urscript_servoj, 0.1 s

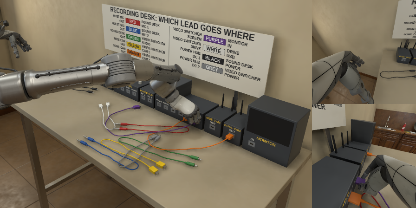R joints 86 56 -107 57 -113 63 -47, 795 -490 910, 44 -2 -90, -4 -100 0, 7, tips 16 33 134, 17 64 136, 7 49 67, -11 46 60. L joints 64 117 -63 123 -100 47 -96, 500 438 1094, 27 -32 -91, -77 -64 0, 104, tips 9 10 133, 25 -112 135, 6 -113 135, -11 -113 131. Torso joints 700. Base. Camera -208 -1187 1609, 65 61 -45, 68 -73 0
servoj([1.5038, 0.9758, -1.8632, 0.9863, -1.9636, 1.0999, -0.8162]) # right
rq_move(237) # right
set_thumb([0.016, 0.033, 0.134]) # right
set_index([0.017, 0.064, 0.136]) # right
set_middle([0.007, 0.049, 0.067]) # right
set_ring([-0.011, 0.046, 0.060]) # right
servoj([1.1185, 2.0498, -1.1064, 2.1408, -1.7519, 0.8201, -1.6698]) # left
rq_move(0) # left
set_thumb([0.009, 0.010, 0.133]) # left
set_index([0.025, -0.112, 0.135]) # left
set_middle([0.006, -0.113, 0.135]) # left
set_ring([-0.011, -0.113, 0.131]) # left
set_torso([0.700])
set_base([0.000, 0.000, 0.0000])

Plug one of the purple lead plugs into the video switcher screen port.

servoj([1.5036, 0.9723, -1.8618, 0.9798, -1.9640, 1.0972, -0.8174]) # right
set_thumb([0.016, 0.032, 0.134]) # right
set_index([0.017, 0.065, 0.136]) # right
set_ring([-0.011, 0.047, 0.060]) # right
set_base([0.000, 0.000, -0.0002])
